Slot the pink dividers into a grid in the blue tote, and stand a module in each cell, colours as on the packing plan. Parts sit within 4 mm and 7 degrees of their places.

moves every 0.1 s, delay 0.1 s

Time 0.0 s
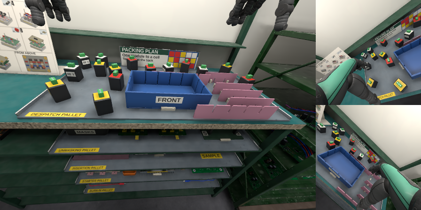C537 R550497326500600500478500597096t515488623i521606624m504606625r487607622l472604602e611505270 L448505328501600500522499403096t515512623i521394624m504394625r487393622l472396602e403498248 E486518

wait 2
R500501500 L500501500
Re503497497 Le499496498
Re504493495 Le498493496
Re505491494 Le498491495
Re505492494 L500502500e497492496
R500501500e506490492 Le497489495
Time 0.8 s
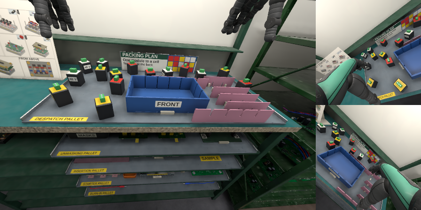C536 R549502329500600500477500597096t515488623i521606624m504606625r487607622l472604602e612507270 L448510330501600499523499403096t515512623i521394624m504394625r487393622l472396602e402500249 E486518

Re507487491 Le497487493
R500502500e507486490 Le497486493
Re507485490 Le498485493
Re506484490 Le498485493
Re506484490 Le498484493
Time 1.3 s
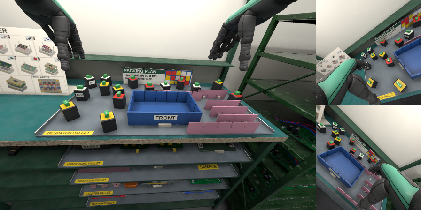C533 R547515335500600500477500597096t515488623i521606624m504606625r487607622l472604602e613513273 L446523336501600499523499403096t515512623i521394624m504394625r487393622l472396602e399506252 E486518

R500501500e506483490 Le498484493
Re506482490 Le499482493
Re506481490 Le499482493
R500500499e505481490 Le500482493
Re504483492 L500500500e500485495
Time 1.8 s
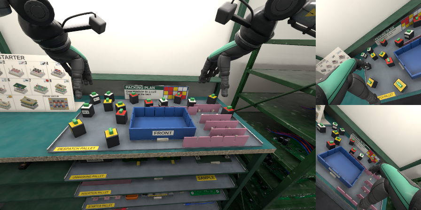C529 R545529342500600500477500597096t515488623i521606624m504606625r487607622l472604602e615518274 L444537342501600499523499403096t515512623i521394624m504394625r487393622l472396602e397511254 E486518

Re504484492 Le500485495
Re503484493 Le500485495
Re503485494 L499500500e500487496
R500499499e503483494 Le500485496
Re503483494 Le501485496
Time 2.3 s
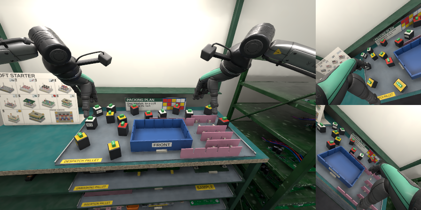C526 R543544348500600500476500597096t515488623i521606624m504606625r487607622l472604602e615524277 L442552349501600499524499403096t515512623i521394624m504394625r487393622l472396602e396517258 E486518

Re502487495 L500500499e501489497
R501500500e501491497 Le500492498
Re501494498 L500499500
L500496501
R500500499e500496499 Le500497499
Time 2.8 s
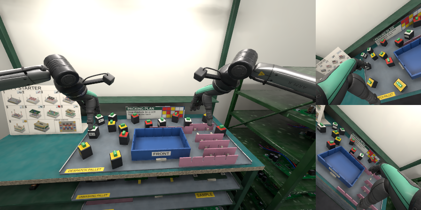C524 R543553352500600500476500597096t515488623i521606624m504606625r487607622l472604602e615527279 L441561352501600500524499403096t515512623i521394624m504394625r487393622l472396602e395521260 E486518

hold
hold
hold
hold
hold
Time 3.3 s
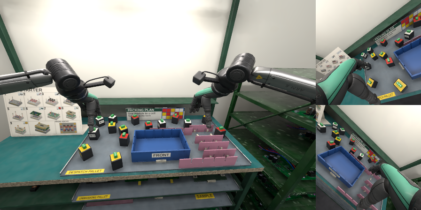C524 R542554353500600500476500597096t515488623i521606624m504606625r487607622l472604602e615527279 L441562353501600499524499403096t515512623i521394624m504394625r487393622l472396602e395521260 E486518

hold
B503499498
B509496495
B516493491
B523489488
B528487485
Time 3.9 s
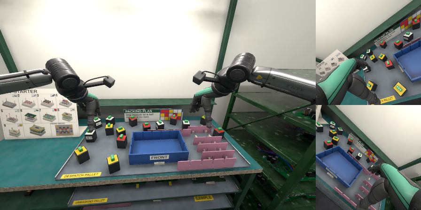C524 R542554353500600501476499597096t515488623i521606624m504606625r487607622l472604602e615527279 L441562353501600500524500403096t515512623i521394624m504394625r487393622l472396602e395521259 E486518

B533485482
B535483480
B537482479
B537482479
B537483479
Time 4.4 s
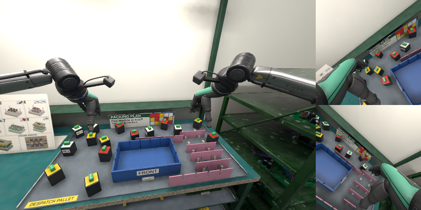C524 R542554353500600500476500597096t515488623i521606624m504606625r487607622l472604602e614527278 L441562353501600499524499403096t515512623i521394624m504394625r487393622l472396602e394521257 E486518

B535484481
B531486483
B526488485
B520491488
B514494492
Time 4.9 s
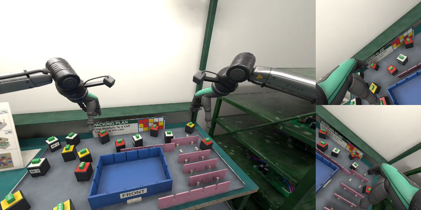C524 R542554352500600500476500597096t515488623i521606624m504606625r487607622l472604602e615527277 L441562353501600499524499403096t515512623i521394624m504394625r487393622l472396602e395521258 E486518

B507497496
hold
hold
hold
hold
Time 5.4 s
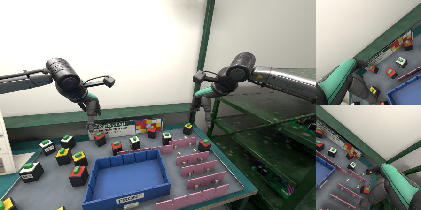C524 R542554353500600500476500597096t515488623i521606624m504606625r487607622l472604602e615527279 L441562353501600500524499403096t515512623i521394624m504394625r487393622l472396602e395521261 E486518

hold
hold
hold
hold
E502504
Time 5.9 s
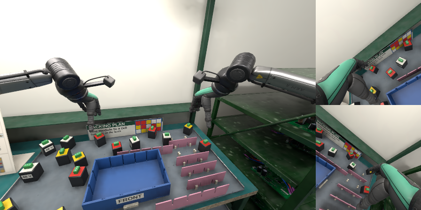C524 R542554353500600500476500597096t515488623i521606624m504606625r487607622l472604602e615527279 L441562353501600499524499403096t515512623i521394624m504394625r487393622l472396602e395521260 E486518

E513524
E529553
E543579
E548589
E540575
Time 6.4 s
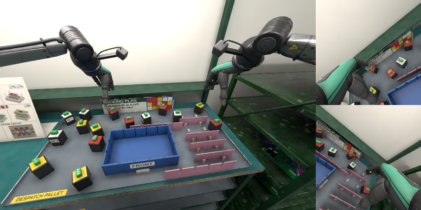C536 R557549348500600500488500599096t515488623i521606624m504606625r487607622l472604602e620522266 L456557360501600499512499401096t515512623i521394624m504394625r487393622l472396602e400517274 E493531

hold
hold
hold
hold
hold
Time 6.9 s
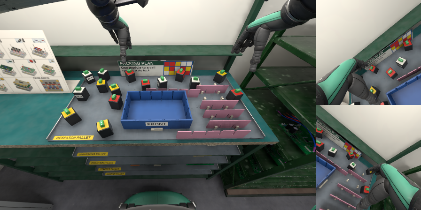C548 R570545344500600500499500600096t515488623i521606624m504606625r487607622l472604602e624518255 L471553367501600499501499400096t515512623i521394624m504394625r487393622l472396602e405513287 E499543

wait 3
Li501500500r500505501
Lm501500500r500528499l501515506
Li502500500m502500500r501560478l505546502
Lr502560452l507564478
Lr504536447l506549454
Ll503521458
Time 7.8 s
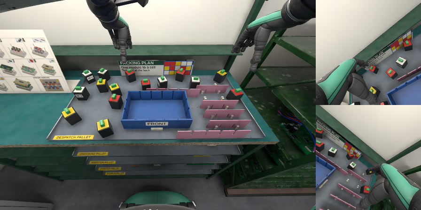C548 R570545344500600500499500600096t515488623i521606624m504606625r487607622l472604602e624518255 L471553367501600499501499400096t515512623i523394624m506394625r489458590l477453596e405513287 E499543

Li501500500l500502477
Ll500499493
L501500500r500500499l500499497
L507503498l501499498
L519508495499500502500
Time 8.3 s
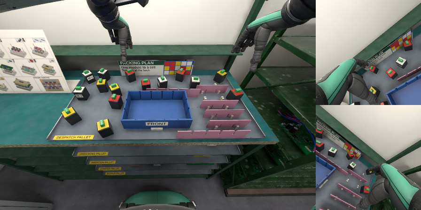C548 R570545344500600500499500600096t515488623i521606624m504606625r487607622l472604602e624518255 L471553367501600499501499400096t515512623i524395624m506394625r490460567l478461561e405513288 E499543

L535513491499500503500
L550519485500500504500e530508520
L562523479500500504500e539512522
L570526471501500503500e547512522
L574525464502500502500e550514519
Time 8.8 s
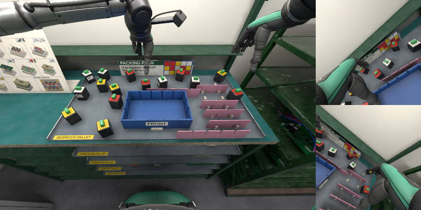C548 R570545344500600500499500600096t515488623i521606624m504606625r487607622l472604602e624518255 L495562359495600498501498400096t515512623i524395624m506394625r490460566l479461560e418515295 E499543

L574523458503500500500e554518516
L570520454504500499500e552518511
L564515454504501497500e548517506
L553512457504501496500e541515502
L540507464503500496500e532513500
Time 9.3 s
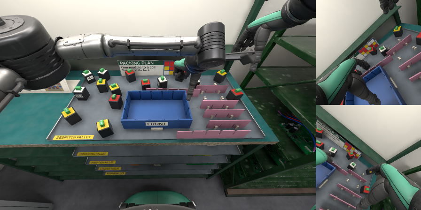C548 R570545344500600500499500600096t515488623i521606624m504606625r487607622l472604602e624518255 L531573337496600504501504400096t515512623i524395624m506394625r490460566l479461560e445524302 E499543

L526504474502500497500e522509499
L513502487
L504499496500500499500
hold
L499500500
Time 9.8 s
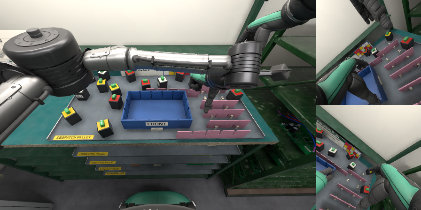C548 R570546344500600500499500600096t515488623i521606624m504606625r487607622l472604602e624518255 L541575328500600507501507400096t515512623i524395624m506394625r490460566l479461560e455527302 E499543

hold
L500501496t500495501i500508501m500505500
L500503489t500490501i500514501m500511500
L500505479t500489501i500514501m500512500
L500508469t500487500i500512500m500512500
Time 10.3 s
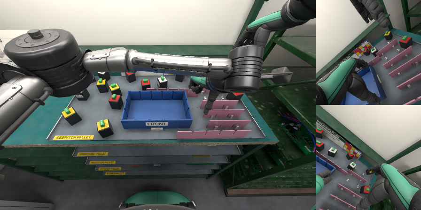C548 R570546344500600500499500600096t515488623i521606624m504606625r487607622l472604602e624518255 L541575325500600507501507400087t515505624i524405626m506401625r490460566l479461560e455528302 E499543

L500511463t500488500i500511500m500512500
L500515462t500487500i500511500m500512500
L501519468t500486500i500511500m500512500e508507499
L501523479t500488500i500512500m500512500e507508499
L500523489t500490500i500512500m500512500e503509500
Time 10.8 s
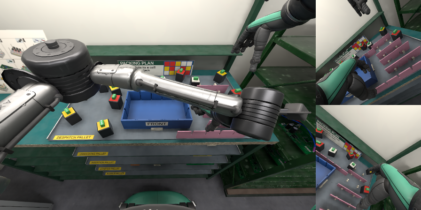C548 R570546344500600500499500600096t515488623i521606624m504606625r487607622l472604602e624518255 L541583308500600507501507400051t515486624i524422626m506419625r490460566l479461560e458532302 E499543

L500520496t500491500i500511500m500512500e501512500
L500514500t500491500i500506500m500507500e499513500
Lt500492500i500504500m500505500
Lt500497500m500504500
Lt500501500m500501500
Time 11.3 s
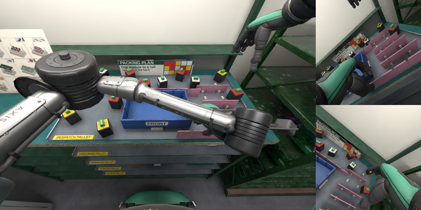C549 R570545344500600500499500600096t515488623i521606624m504606625r487607622l472604602e624518255 L541590306500600507501507400025t515473624i524435626m506433625r490460566l479461560e460537301 E499543

Lt500496499i499503499m500503499r500500499l500500499
L500500500t500498500i500500499m501501500
Li500499500
hold
Lr500500501
L500503500e498506500
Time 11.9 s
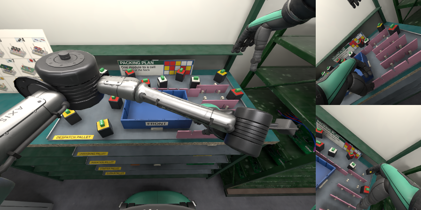C549 R570545344500600500499500600096t515488623i521606624m504606625r487607622l472604602e624518255 L541590306499600507501507400021t515471624i524435625m507435625r490460566l479461559e460537301 E499543

L499510500500501499500e497516499
L499516501e496523498
L499519501e497526497
L499517501t500495500i500506500m500505500e498524496
L500514500e498519496
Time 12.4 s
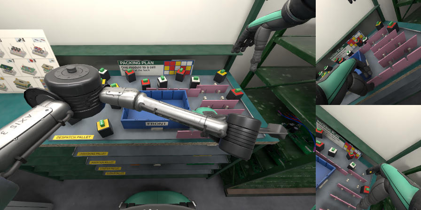C549 R570545344500600500499500600096t515488623i521606624m504606625r487607622l472604602e624518255 L541596306500600507500507400022t515471624i524435626m507435625r490460566l479461559e458545301 E499543

L500509500t500495500i500506500m500506500e499512497
Lt500495500i500506500m500506500
Lt500496500i500506500m500506500
Lt500495500i500506500m499506500
L500500500t500495500i500506500m499506500
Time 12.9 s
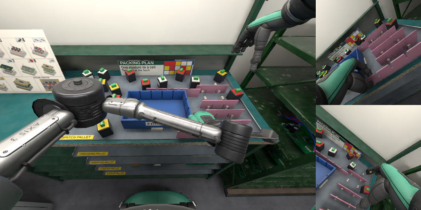C548 R570545344500600500499500600096t515488623i521606624m504606625r487607622l472604602e624518255 L541601306500600507500507400006t515464625i524444626m507444626r490460566l479461559e458551300 E499543

Lt500495500
Lt500496499i499503499m500502499r500500499
Lt501489496i498505497m500504497r500500497l500500499
L500498499t502483493i497508496m500507495l501500497
L500494499t502483492m499508495r500500497
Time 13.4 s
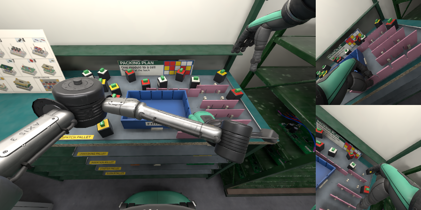C548 R570545344500600500499500600096t515488623i521606624m504606625r487607622l472604602e624518255 L541601306500600507500507400000t515462625i524448626m506447626r490460565l479461559e458550300 E499543

L500488500t502483493i498510496m499509495r500500497
L500483500m499509496l500500498
L500484500r500500497l500500498
L500491500l500500498
Li497509497r500500497l500499498
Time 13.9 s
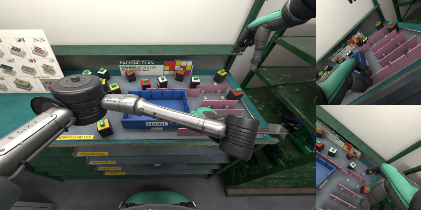C548 R570545344500600500499500600096t515488623i521606624m504606625r487607622l472604602e624518255 L541595306500600507500507400000t515461624i524448625m507448625r491460561l479461555e458549300 E499543

hold
Lr499499497l500499498
L500495500
L500485499
L499473500m499508496r500499499l500499499e501481503
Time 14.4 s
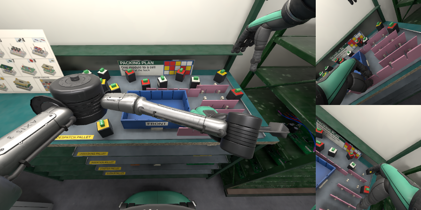C548 R570545344500600500499500600096t515488623i521606624m504606625r487607622l472604602e624518255 L541594306500600507500507400000t515461624i524448626m507448625r490459557l479460552e458548300 E499543

L497461501e499461506
L490457504e491448506
L477463510500500501500r500498499e476448504
L465474516e462457501
L456488520501500501500e454476499
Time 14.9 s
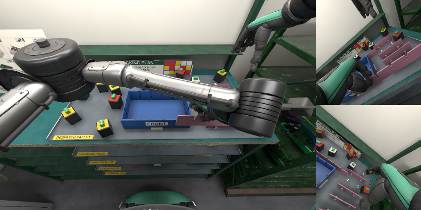C548 R570545344500600500499500600096t515488623i521606624m504606625r487607622l472604602e624518255 L536576308500600507500507400000t515461624i524448626m507448625r490458556l478459551e453529302 E499543

L453496522501499501500e451491497
L452500523
L452500523500500501500
L452500523500500502500
L453499522
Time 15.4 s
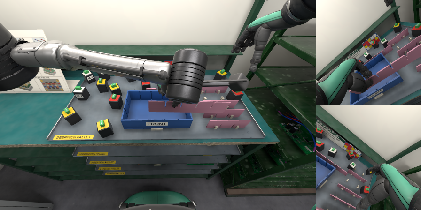C548 R570545344500600500499500600096t515488623i521606624m504606625r487607622l472604602e624518255 L512573320499600508501508400000t515461624i524448626m507448625r490457556l478459551e427523300 E499543

L454499522501499501500e456501481
L459503520501499501500e461504481
L467510516e470510484
L478517510500500501500
L489519505
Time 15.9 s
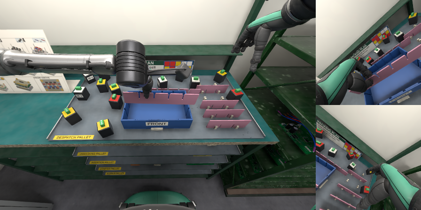C548 R570545344500600500499500600096t515488623i521606624m504606625r487607622l472604602e624518255 L490575331497600509501509400000t515461624i524448626m507448625r490457556l478459551e406526291 E499543

L497514502
L500507500
hold
hold
L500499500
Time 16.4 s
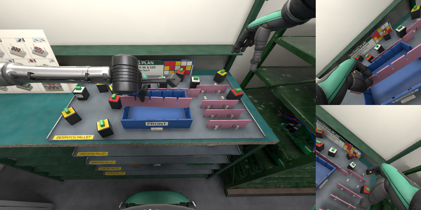C548 R570545344500600500499500600096t515488623i521606624m504606625r487607622l472604602e624518255 L487581332496600509501509400000t515461624i524448626m507448625r490457556l478459551e404529290 E499543

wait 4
Rr500499500
Ri501500500m501500500r500482501l500495503
Ri502500500r501452490l503467506
Rm502500500r502437461l507440489
Ri502500500r502454449l507441460
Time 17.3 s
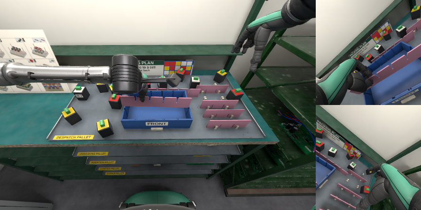C548 R570545344500600500499500600096t515488623i522605624m505606625r488586622l472596607e624518255 L487581332496600509501509400000t515461624i524448626m507448625r490457556l478459551e404529290 E499543

Rr502480458l502468454
Rr501497482l501493468
Rl501501491
Rr500500495l501501496
R499500500500500501500
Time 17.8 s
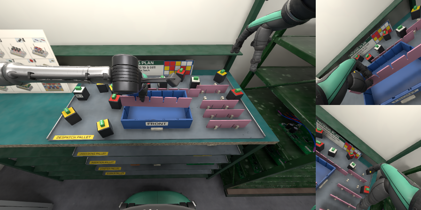C548 R570545344500600500499500600096t515488623i524605624m506606625r490540570l478539562e624518255 L487581332496600509501509400000t515461624i524448626m507448625r490457556l478459551e404529290 E499543

R495502499500500503500r500500498l500500498
R489504499500499506500r500500499l500500499
R482505498500498509500
R476506497499498513500
R470507495498499516500
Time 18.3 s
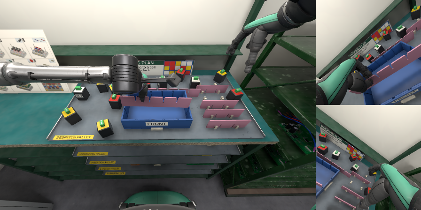C548 R565547343492600500498500600096t515488623i524605624m506606625r490540566l479539560e624519255 L487581332496600509501509400000t515461624i524448626m507448625r490457556l478459551e404529290 E499543

R465506493498499520500
R460505491497499524500
R457502488495500528500
R455498486493502531500
R454493484491503534500
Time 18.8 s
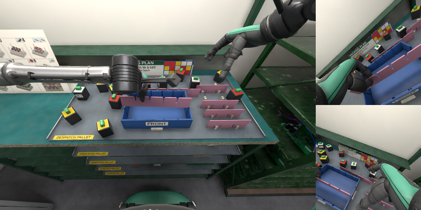C548 R545550339456589494495504600096t515488623i524605624m506606625r490540566l479539560e625522255 L487581332496600509501509400000t515461624i524448626m507448625r490457556l478459551e404529290 E499543

R455489483489504537500
R458483483486506540500
R463477485482508543500
R470473487479509545500
R480471491477511546500
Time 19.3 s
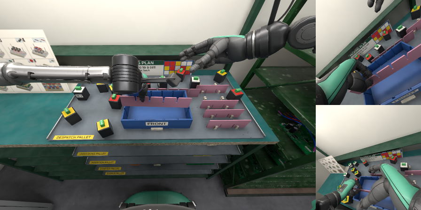C548 R520541330409539486495524597096t515488623i524605624m506606625r490540566l479539560e626527253 L487581332496600509501509400000t515461624i524448626m507448625r490457556l478459551e404529290 E499543

R491470498473513548500
R499472507468515550500
R504478523460516551500
R503486538453513550500e492502524
R501495548451510549500e487498534
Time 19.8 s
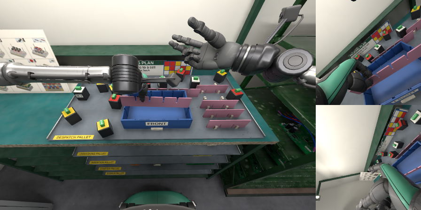C548 R516523333413453514478563575096t515488623i524605624m506606625r490540566l479539560e626531253 L487580332496600509501509400000t515461624i524448626m507448625r490457556l478459551e404529290 E499543

R502501552451510548500e485496535
R504509551451511548500e481495535
R503517547452512548500e481494533
R501526542453514548500e478494533
R498534536453516547500e477494531
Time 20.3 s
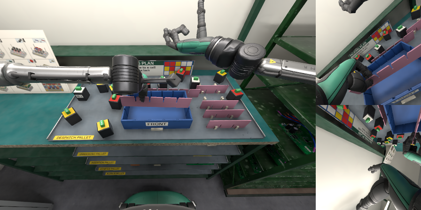C548 R519525362475444579425563521096t515488623i524605624m506606625r490540566l479539560e618530270 L487581332496600509501509400000t515461624i524448626m507448625r490457556l478459551e404529290 E499543

R494537528455518546500e474493530
R491541519458520544500e473493528
R489543511460522541500e472494526
R487542504462524538500e473494523
R484540497465526536500e472492521
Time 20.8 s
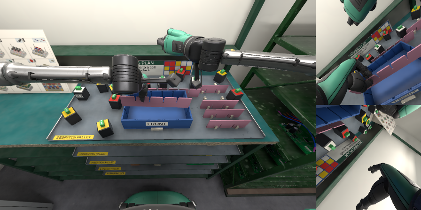C548 R518548376524521595403502524096t515488623i524605624m506606625r490540566l479539560e605527285 L487581332496600509501509400000t515461624i524448626m507448625r490457556l478459551e404529290 E499543

R484537491468528533500e472493519
R489533489469532530500e472496517
R500527491470536525500
R512518492471537520500 Li497510496
R519514490471534516500e489514507
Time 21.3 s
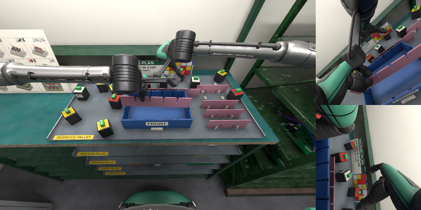C548 R513569371533583545438483577096t515488623i524605624m506606625r490540566l479539560e591525295 L487580332496600509501509400000t515461624i524448626m507448625r490457556l478459551e404529290 E499543

R518510485472530513500e492517505
R514509481472526511500e493516504
R509505479473522510500e493512503
R506504478475518508500e493511503
R503501478478514507500e495510502
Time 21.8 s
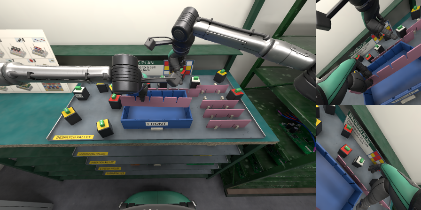C548 R520575360518597481486521597096t515488623i524605624m506606625r490540566l479539560e586532297 L487580332496600509501509400000t515461624i523448626m507448625r490457556l478459551e404529290 E499543

R503500481480511506500e495510502
R502498484483509505500
R501497487487506504500
R500498491491504503500
R500498495494502501500
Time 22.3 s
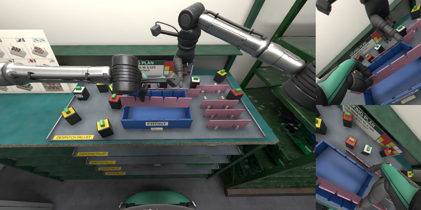C548 R521575350501586448501552586096t515488623i524605624m506606625r490540566l479539560e585537298 L487581332496600509501509400000t515461624i523448626m507448625r490457556l478459551e404529290 E499543

R500499497497501500500
hold
hold
R500503510t500502500i500496501m500498500 L500501501500501499500
R500507522t500507501i500490501m500493500 L500503502500502497500
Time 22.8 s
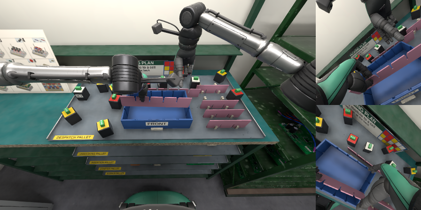C548 R521574348499583444502556583096t515488623i524605624m506606625r490540566l479539560e584537298 L487581332496600509501509400000t515461624i523448626m507448625r490457556l478459551e404529290 E499543

R500511535t500511501i500486501m500488500 L500505502
R499516541t500514501i500488500m500488500 L500507500500501500500
R500523535t500512501i500489500m500488500 L500507500t501484494
R500528524t500511500i500489500m500488500 L501505500
R500526512t500512500i500488500m500488500 L501503499
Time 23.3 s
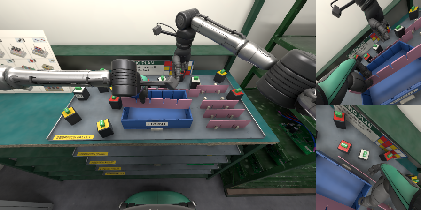C549 R521582364499582443502557582073t515503625i524589625m506592625r490540566l479539560e571537302 L487583333498600509499509400000t515461624i523448626m507448625r490457556l478459551e403531289 E499543

R500521504t500511500i500489500m500488500 L502503499500500499500
R501512500t500511500i500488500m500488500 L500504499500500497500
Rt500510500i500488500m500488500 L499507500500500497500
Rt500509500i500487500m500488500 L498509500500500497500
Rt500510500i500494500m500488500 L499510499500500497500
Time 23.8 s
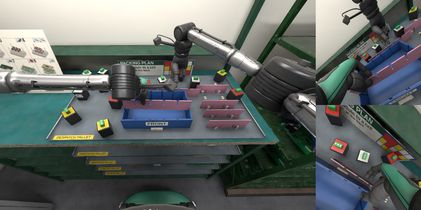C548 R521591368499583444502556583039t515519625i524571626m506574625r490540566l479539560e567541303 L487586333501600509499509400000t515461624i523449626m507448625r490457556l478459551e402533288 E499543

R500499500t500511500i500495500m500495500 L500507499
Rt500505500m500495500
Rt500505500
Rt500504499i499497499m500496499
Rt500502500i500499500m500499500
